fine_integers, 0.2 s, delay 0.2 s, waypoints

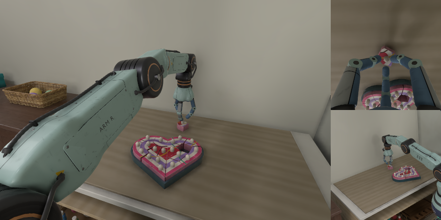R 133 -700 71, 0 -5 -100, -96 29 -2, 25, tips 0 -21 146, 18 10 146, -17 10 146. Base. Camera -280 -14 452, 55 -73 -40, -79 -61 2
13311,-70006,7127,18629,-24988,595,2479,0,-2051,14635,1778,1042,14613,-1742,995,14604,0,0,0

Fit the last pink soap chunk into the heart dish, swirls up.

13090,-69660,5994,18509,-25092,607,2472,0,-2067,14592,1805,1071,14626,-1769,1024,14617,0,-1,3
